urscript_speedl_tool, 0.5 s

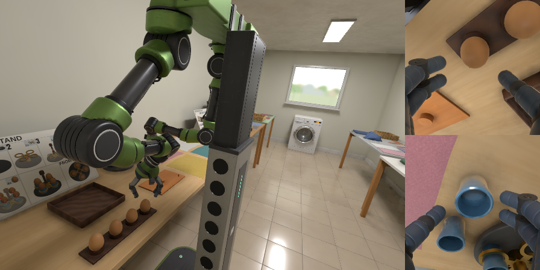R -311 499 1209, -14 99 0, 2 0 -100, 61, tips 0 -40 145, 12 39 146, -12 38 146. L -184 467 707, -5 99 13, -92 1 -39, 59, tips 0 38 145, 12 -38 146, -12 -37 146. Base. Camera 1381, 3 26 97, 99 -11 0

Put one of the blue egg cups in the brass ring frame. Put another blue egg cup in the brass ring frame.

speedl(in_tool([0.001, 0.000, 0.024, -0.01, -0.01, 0.00]), a=5) # right
rq_move(131) # right
set_thumb([0.000, 0.000, 0.000]) # right
set_index([0.000, 0.000, 0.000]) # right
set_middle([0.000, 0.000, 0.000]) # right
speedl(in_tool([0.000, 0.000, 0.000, 0.00, 0.00, 0.00]), a=5) # left
rq_move(135) # left
set_thumb([0.000, 0.000, 0.000]) # left
set_index([0.000, 0.000, 0.000]) # left
set_middle([0.000, 0.000, 0.000]) # left
set_base([0.000, 0.000, 0.000])
